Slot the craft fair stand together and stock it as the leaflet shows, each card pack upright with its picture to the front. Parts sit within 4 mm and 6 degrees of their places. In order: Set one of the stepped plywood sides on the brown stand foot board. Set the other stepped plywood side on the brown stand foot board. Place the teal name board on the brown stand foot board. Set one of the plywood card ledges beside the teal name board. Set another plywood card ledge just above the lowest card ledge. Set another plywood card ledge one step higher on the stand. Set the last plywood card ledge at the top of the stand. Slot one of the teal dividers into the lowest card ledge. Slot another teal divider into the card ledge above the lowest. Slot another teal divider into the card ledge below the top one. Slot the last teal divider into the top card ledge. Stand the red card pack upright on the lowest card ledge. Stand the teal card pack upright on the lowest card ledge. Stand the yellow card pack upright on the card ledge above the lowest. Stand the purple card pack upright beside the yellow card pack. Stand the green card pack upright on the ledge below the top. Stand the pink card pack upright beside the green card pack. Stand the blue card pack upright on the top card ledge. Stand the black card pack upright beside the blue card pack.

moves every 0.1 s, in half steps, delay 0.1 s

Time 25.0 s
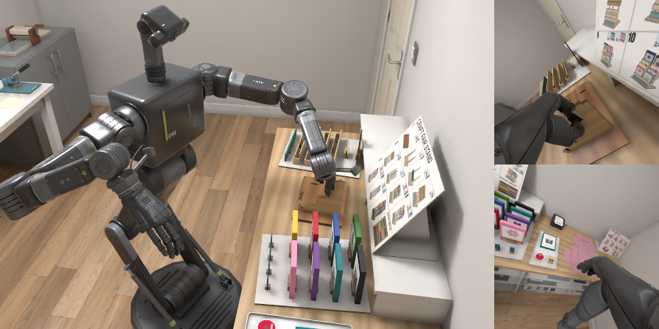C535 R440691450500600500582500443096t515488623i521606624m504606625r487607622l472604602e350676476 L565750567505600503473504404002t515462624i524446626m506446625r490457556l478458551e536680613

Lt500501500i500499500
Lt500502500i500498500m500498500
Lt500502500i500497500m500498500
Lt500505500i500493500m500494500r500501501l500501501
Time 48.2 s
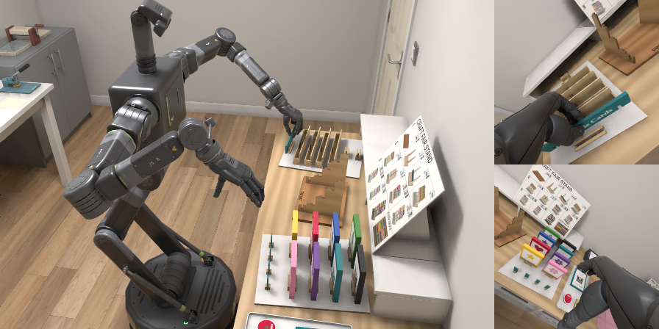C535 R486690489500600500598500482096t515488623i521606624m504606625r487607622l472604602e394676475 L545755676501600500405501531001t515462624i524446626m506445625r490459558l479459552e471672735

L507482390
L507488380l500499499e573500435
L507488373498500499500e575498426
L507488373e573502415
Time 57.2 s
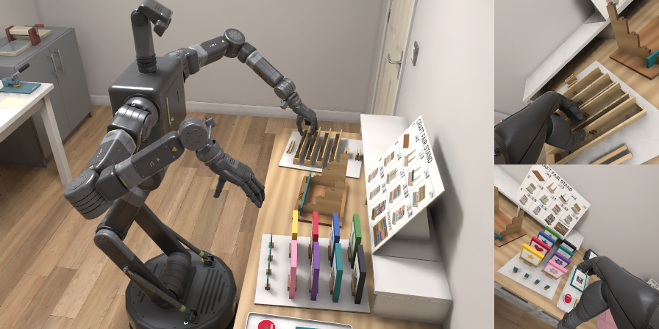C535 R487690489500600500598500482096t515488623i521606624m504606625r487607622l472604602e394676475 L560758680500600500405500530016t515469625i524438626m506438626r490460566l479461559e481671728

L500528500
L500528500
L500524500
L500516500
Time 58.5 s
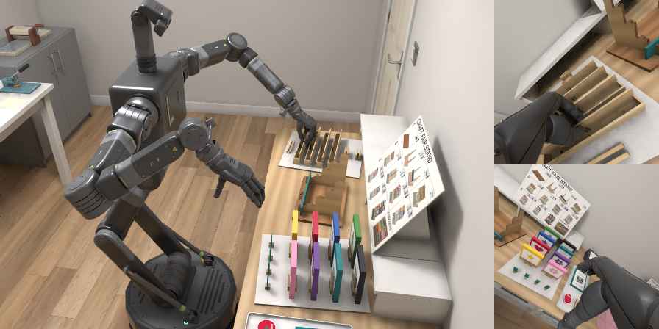C535 R487691489500600500598500482096t515488623i521606624m504606625r487607622l472604602e394676475 L560766680500600500405500531002t515463625i524446626m506446625r490460566l479461559e483675726

Lt501490497i498505498m499502498r500499498l500499498
Lt502485495i498507497m499504497r500500497l501500497
Lt501487495
Lt501487495i498508497m500505497r500500497l501500498
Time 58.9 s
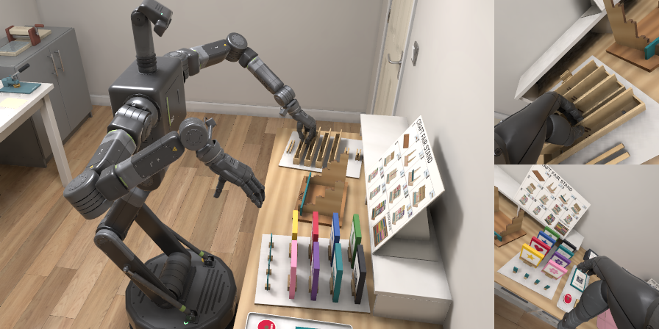C535 R487691489500600500598500482096t515488623i521606624m504606625r487607622l472604602e394676475 L560766680500600500405500531000t515461624i524446626m506446625r490460564l479460558e483675726

Lr500500497l501500498
Ll500500498
Lr500500497l500500498
L500488500
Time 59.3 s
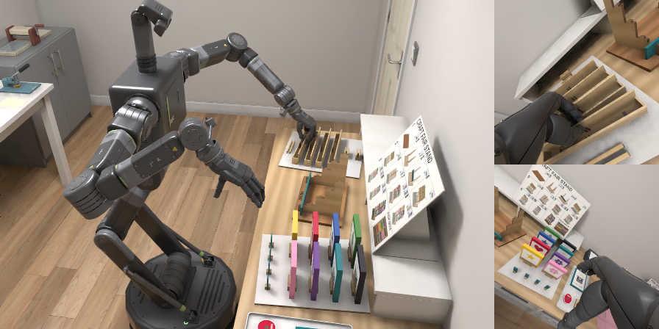C535 R487691489500600500598500482096t515488623i521606624m504606625r487607622l472604602e394676475 L560766680500600500405500531000t515461624i523447625m506446625r490460561l479461555e483675726

L498470499r500499497l500499498
L498448486
L499432464e503468500
L498434436r500499498l500499498
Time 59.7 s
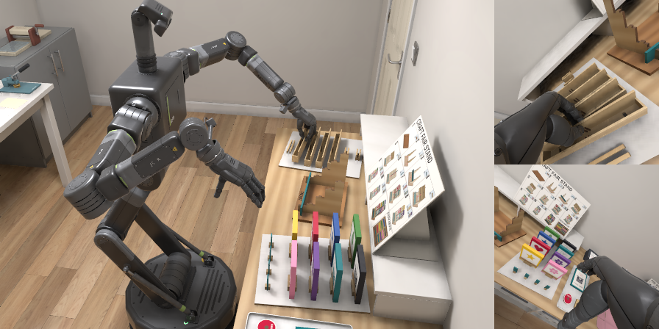C535 R487691489500600500598500482096t515488623i521606624m504606625r487607622l472604602e394676475 L560761680500600500405500531000t514461624i523447625m506446624r490459558l479460553e481673727

L497444413500498500500
L496458398
L497466386r500499499l500499500
L497470380498500499500e550490440
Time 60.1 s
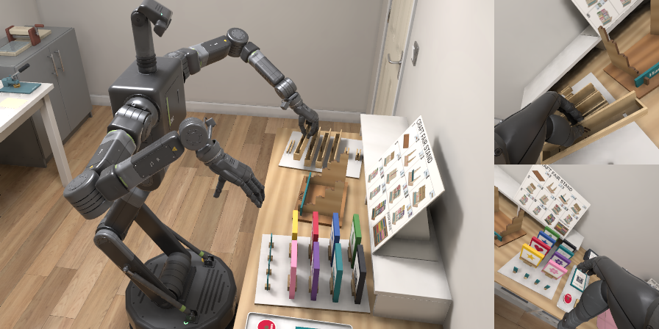C535 R487690489500600500598500482096t515488623i521606624m504606625r487607622l472604602e394676475 L559750664500600500405500530000t514461624i523447625m506446624r490459556l478459551e486669723

L495472376e552486429
L496470375498498499500
L494468374
L494468374498498499500
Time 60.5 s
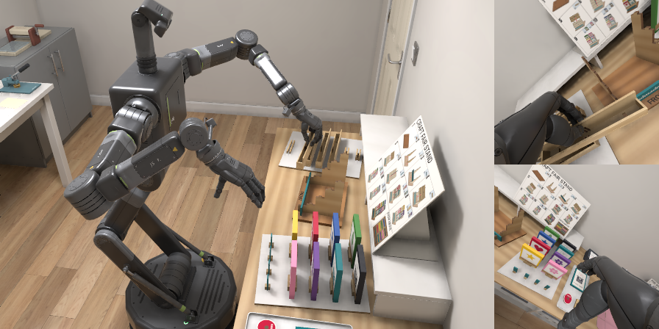C535 R487691489500600500598500482096t515488623i521606624m504606625r487607622l472604602e394676475 L559745639501600499404501530000t514461624i523447625m506446624r490458556l478458551e496667710

L494468374e542488404
L495470379500500497500
L496472388500500497500
L496484398
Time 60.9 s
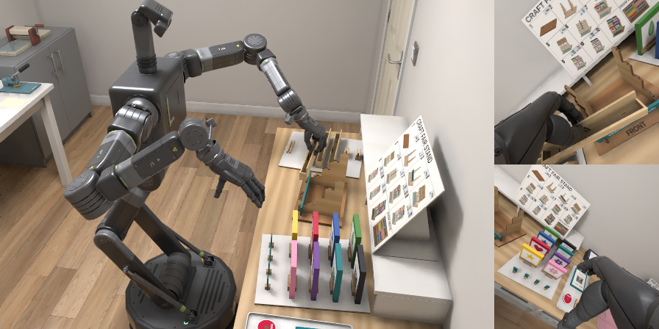C535 R487690489500600500598500482096t515488623i521606624m504606625r487607622l472604602e394676475 L559739614502600499404502529000t514461624i523447625m506446624r490458556l478458551e505665691

L497492400498498499500e518506406
L496512425e512512424
L495532459e505522456
L498538493e502520484
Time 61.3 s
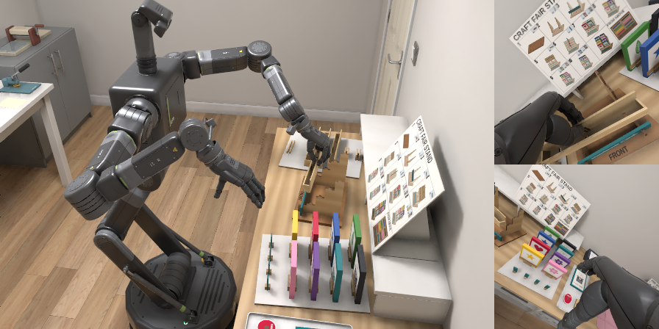C535 R487691489500600500598500482096t515488623i521606624m504606625r487607622l472604602e394676475 L559738594502600499404502528000t514461624i523447625m506446624r490458556l478458551e508667674

hold
hold
hold
L497498500
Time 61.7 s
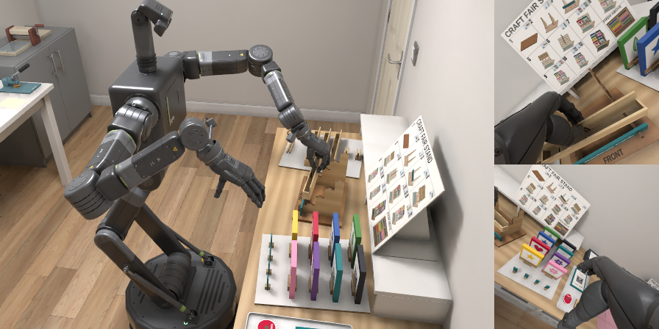C535 R487691489500600500598500482096t515488623i521606624m504606625r487607622l472604602e394675475 L559743593502600499404503528000t514461624i523447625m506446624r490458556l478458551e509669672

hold
hold
L502506501499494502500
L506518499496488505500
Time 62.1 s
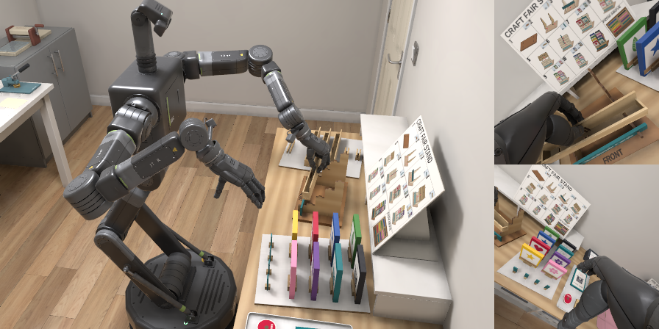C535 R487691488500600500598500482096t515488623i521606624m504606625r487607622l472604602e394675475 L558743593502600499404503528000t514461624i523447625m506446624r490458556l478458551e509669672

L510528497
L513530500
L510532500
L503532500
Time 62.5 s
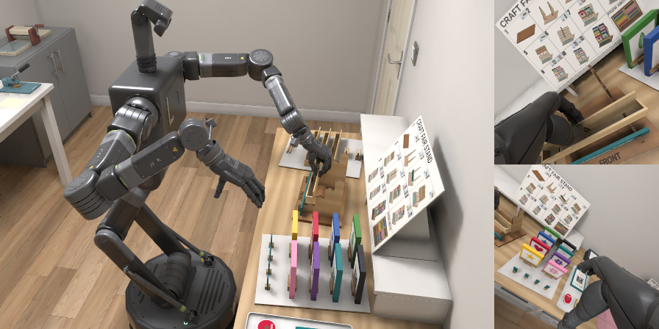C535 R487691489500600500598500482096t515488623i521606624m504606625r487607622l472604602e394675475 L560748592500600497403501523000t514461624i523447625m506446624r490458556l478458551e509673669

L499520502
hold
hold
hold
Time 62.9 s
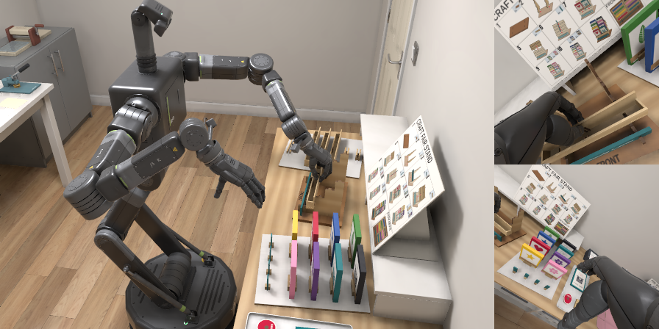C535 R487691489500600500598500482096t515488623i521606624m504606625r487607622l472604602e394675475 L561753592500600497403501523000t514461624i523447625m506446624r490458556l478458551e509676668

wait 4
L498496503
hold
hold
hold
L499498502
L499500502
hold
hold
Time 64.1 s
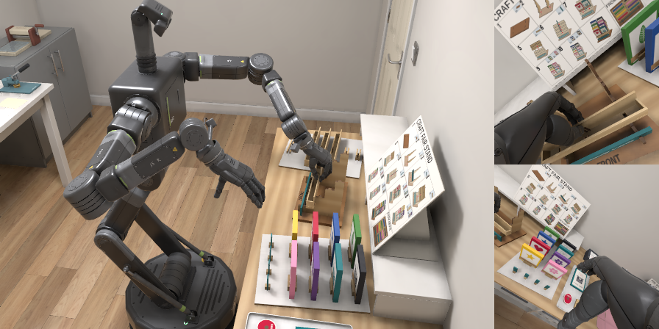C535 R487691489500600500598500482096t515488623i521606624m504606625r487607622l472604602e394675475 L561753592500600497403501523000t514461624i523447625m506446624r490458556l478458551e509676668

L498502503
L498506503
L499508504
L499506502
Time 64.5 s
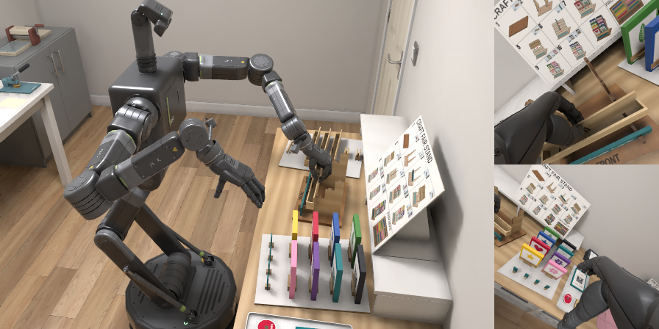C535 R487691489500600500598500482096t515488623i521606624m504606625r487607622l472604602e394675475 L561754592500600497403501523000t514461624i523447625m506446624r490458556l478458551e509677668

L499504502
hold
hold
hold
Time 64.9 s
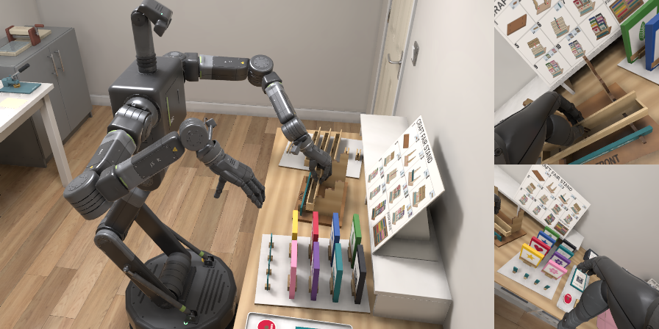C535 R487691489500600500598500482096t515488623i521606624m504606625r487607622l472604602e394675475 L561755592500600497403501523000t514461624i523447625m506446624r490458556l478458551e509678668

Lt501494498i500503499m500503499
Lt500501500i500501500m500501500
Li500499500m500499500
Lt500501500i499498500m500498500
Lt500501500i500497500m500497500
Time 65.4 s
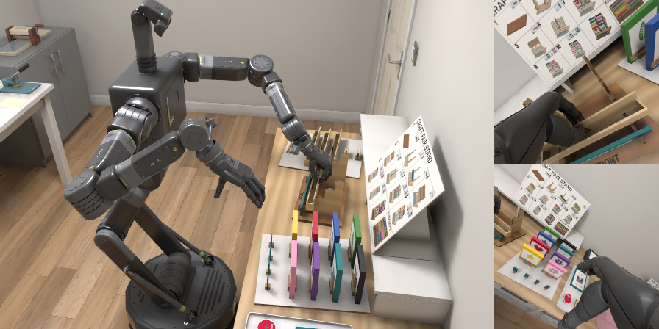C535 R487691489500600500598500482096t515488623i521606624m504606625r487607622l472604602e394675475 L561755592500600497403501523002t514463624i524447626m506446625r490458556l478458551e509678668

Lt500502500i500497500m500497500
Lt500506500i500493500m500495500r500500503l501502502
Lt501505500m500495500r500501504l500501503
Li500495500r500502508l501502506
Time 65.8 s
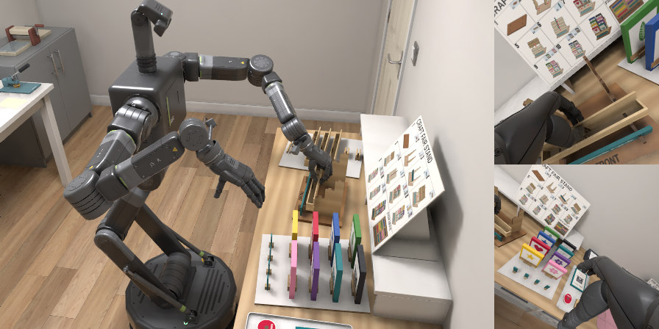C535 R487691489500600500598500482096t515488623i521606624m504606625r487607622l472604602e394675475 L561755592500600497403501523008t514465624i523443626m506442625r490458556l478458551e509678668

Ll500500504
Ll500500502
Lr500500502l500500502
Lr500500502
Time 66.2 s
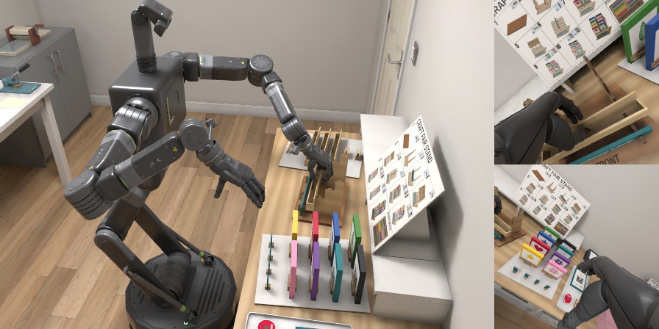C535 R487691489500600500598500482096t515488623i521606624m504606625r487607622l472604602e394675475 L561755592500600497403501523016t515469624i523438626m506438625r490460565l478460557e509678668

hold
Ll500500501
L498494503
L499476504
L500454513l501501501e503468510
L505442541
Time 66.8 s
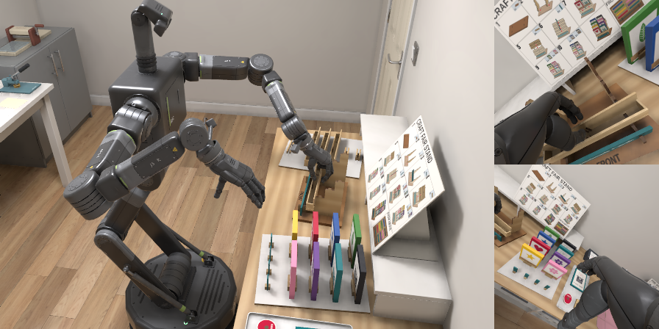C535 R487691489500600500598500482096t515488623i521606624m504606625r487607622l472604602e394675475 L561752592500600497403501523016t515469624i523438626m506438625r490460566l478460559e509677669

L508448573502502501500
L512468601502502501500
L512488611502504501500e483484590
L514502622e478488591
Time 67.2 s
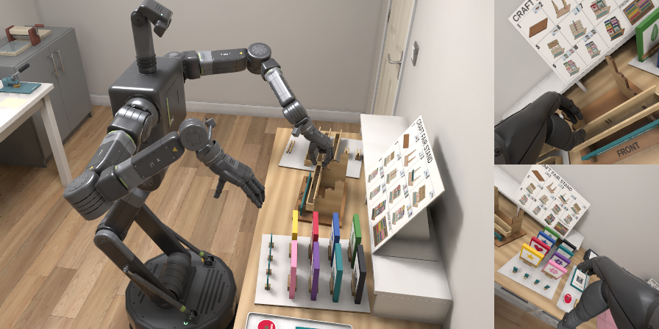C535 R487691489500600500598500482096t515488623i521606624m504606625r487607622l472604602e394676475 L563744607500600498403501524016t515469624i523438626m506438625r490460566l479461560e508670680

L516506629502504501500e472490594
L517506635e465494594
L516510636502504501500e460502590
L517502635501504498500e457498585
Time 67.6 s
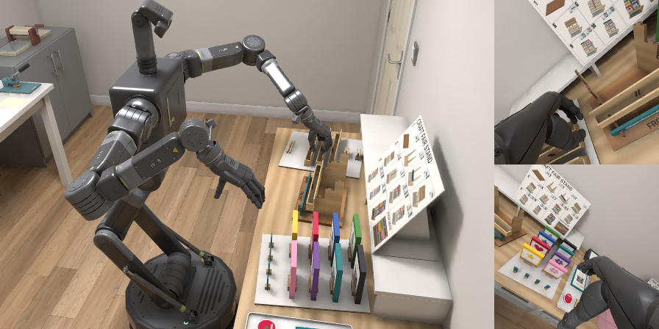C535 R487691489500600501598500482096t515488623i521606624m504606625r487607622l472604602e394676475 L566746633499600499403500526016t515469624i523438626m506438625r490460566l479461560e502669699

L516510636e457502578
L517510632500504500500e458504566
L517510622e461504556
L514514615502504501500e468504543
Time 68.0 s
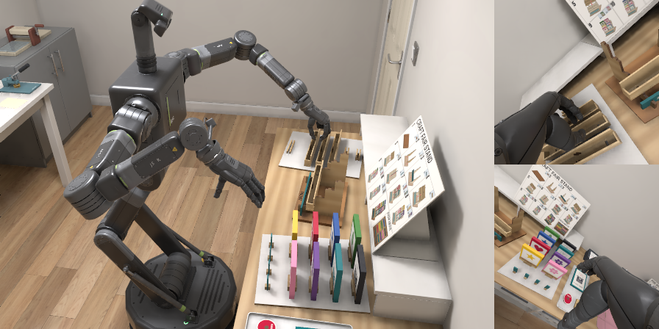C535 R487691489500600500598500482096t515488623i521606624m504606625r487607622l472604602e394676475 L569748659500600499404500529016t515469624i523438626m506438625r490460566l479461560e493669714

L512524601e475508531
L508538570
L504548535
L500536510
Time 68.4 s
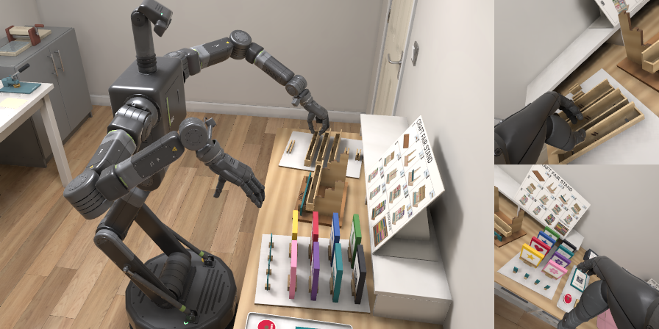C535 R487690489500600500598500482096t515488623i521606624m504606625r487607622l472604602e394676475 L571754676499600500405499530016t515469624i523438626m506438625r490460566l479461560e488671721

L502514501501500498500
hold
hold
hold
